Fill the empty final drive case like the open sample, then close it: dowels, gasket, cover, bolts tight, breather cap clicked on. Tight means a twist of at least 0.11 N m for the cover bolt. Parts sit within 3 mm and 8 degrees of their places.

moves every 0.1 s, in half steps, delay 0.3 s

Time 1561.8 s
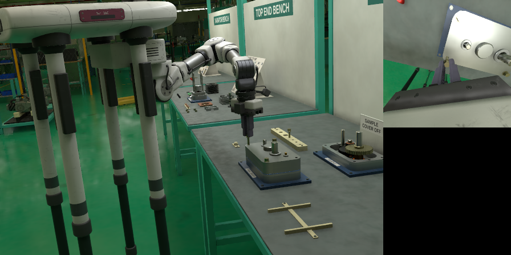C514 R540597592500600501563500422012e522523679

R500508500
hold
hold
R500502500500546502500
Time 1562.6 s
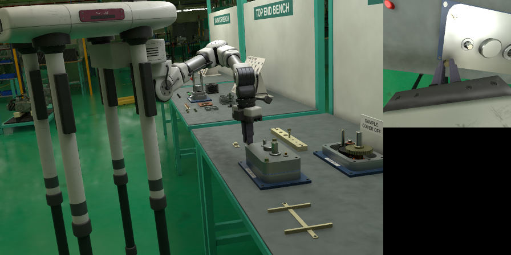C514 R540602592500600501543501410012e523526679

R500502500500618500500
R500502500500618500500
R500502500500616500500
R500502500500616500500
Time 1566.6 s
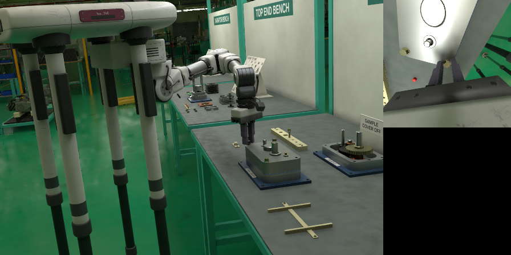C514 R540603592499600500439500421021e524534680

R500500502502384500500
R500500500500384500500
R500500500500382500500
R500500500500382500500
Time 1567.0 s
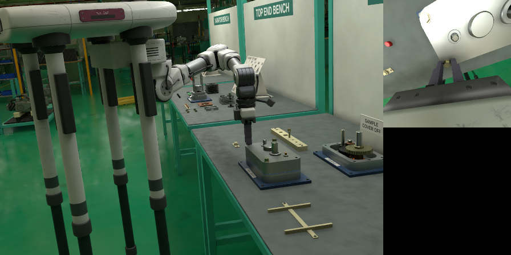C514 R540603592500600500510500401021e523530680

R500500500500392500479
R500500500500432502500
hold
R500500500500496500500
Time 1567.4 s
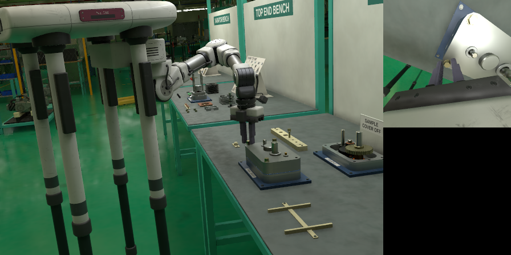C514 R540603592500600500587500451021e522524678

hold
hold
hold
hold
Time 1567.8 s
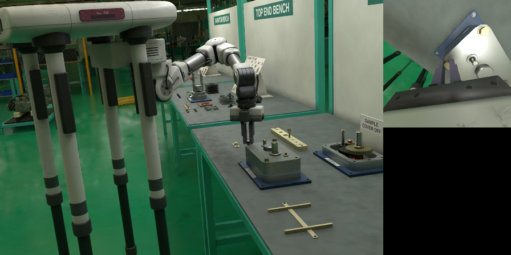C514 R540603592500600500592500461012e522523678

R500500500500550500500
R500500500500598500500e503524509
R500500500500614500500
R500500500500616500500
R500500500500616500500
R500500500498616498500
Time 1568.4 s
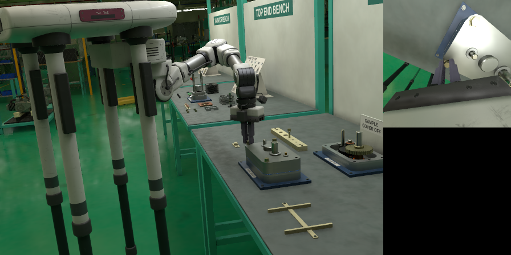C514 R540603592500600500565500424012e523527679

R500500500498616500500e501526508
R500500500500616500500
R500500500500618500500
R502500500500618500500
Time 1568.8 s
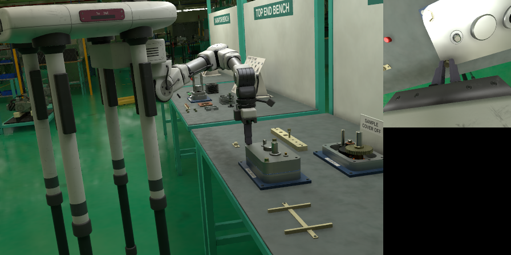C514 R540603592500600500495500400012e523530680

R502500500500616500500
R502500500500616500500e504524501
R502500500500616500500
R502500500498616500500
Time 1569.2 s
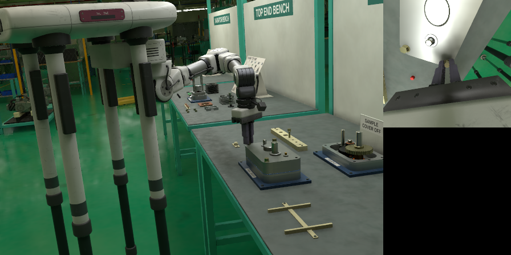C514 R540603592500600500414500449012e524536680

R502500500498616500500
R502500498500616500500
R500500498500618498500
R500500498498618498500
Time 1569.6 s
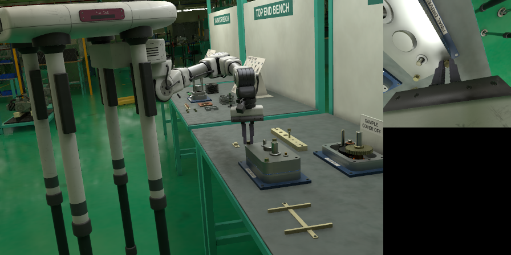C514 R540603592500600500405500533012e524540681

R500500498500616500500e502516502
R500500498500616500500
R500500498500616500500
R500500498498616500500
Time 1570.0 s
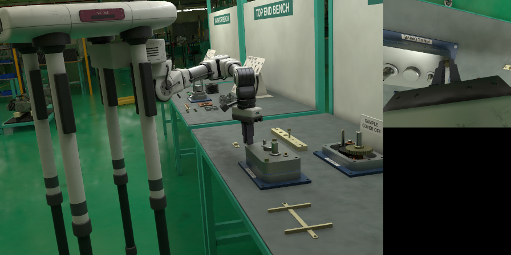C514 R540603592500600500465500594012e525542681

R500500498498618500500
R500500498500610500510
R500500498500568500509
R500500498498524500500
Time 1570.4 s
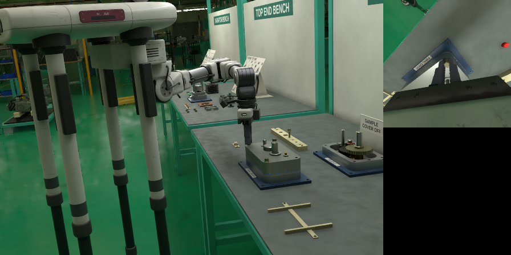C514 R540603592500600500548500587012e525545681

hold
R500500500500492500500
R500500502500452500500e498500502
R500500500500408500500
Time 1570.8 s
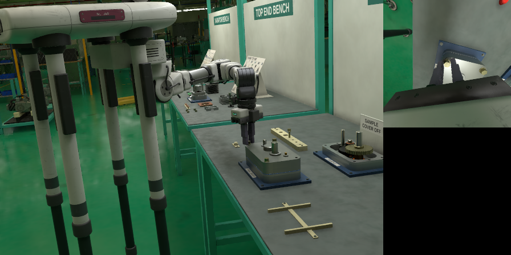C514 R540603592500600500580500560021e525546681

R500500500500388500500
R500498500500384500500e500488500
R500500500500382502500
R500500500500382502500
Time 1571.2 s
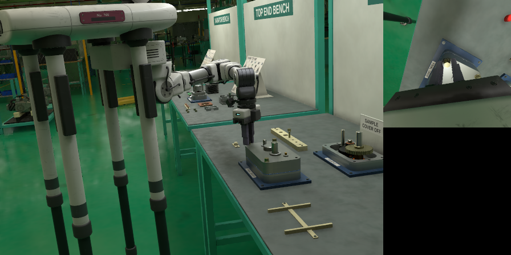C514 R540603592500600500545500589021e525544681

R500500500500384500500
R500500500500384500500
R500500500500384500500e500494498
R500500500500384500500
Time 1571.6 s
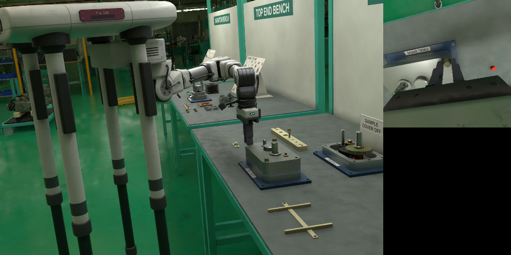C514 R541603592500600500460500592021e525541681

R500500500500384500500
R500500500500384502500
R500500500500382502500
R500500500500382500500
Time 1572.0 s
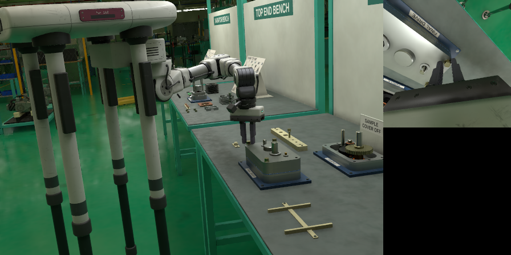C514 R541603592500600500408500539021e525540681

R500498500500384500500
R500498500500384500500
R500500500500384500500
R500500502500384500500
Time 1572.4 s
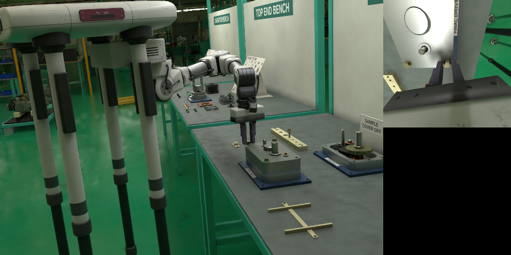C514 R541603592500600500411500454021e524536680

R500500500500384500500
R500500500500384500500
R500500500500384502500e497484495
R500500500500382502500
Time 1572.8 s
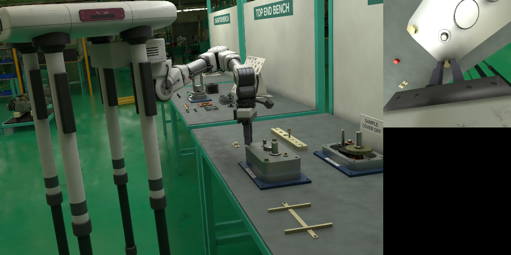C514 R540603592500600500488500401021e523530680

R500500500500382500500
R500498500500392500479
R500500500502432500500
R500500500
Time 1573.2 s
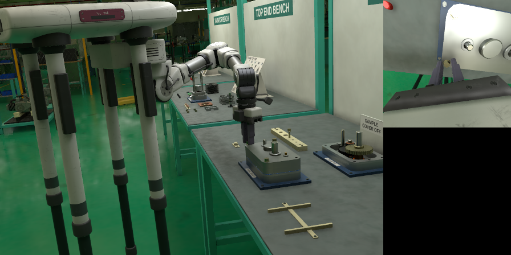C514 R540603592500600500560500420021e523527679

R500500500500496500500
hold
hold
hold
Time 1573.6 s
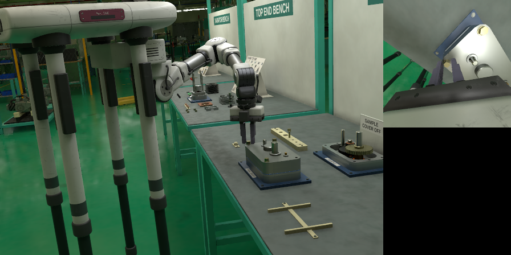C514 R540603592500600501592500461021e522523678

hold
hold
hold
hold
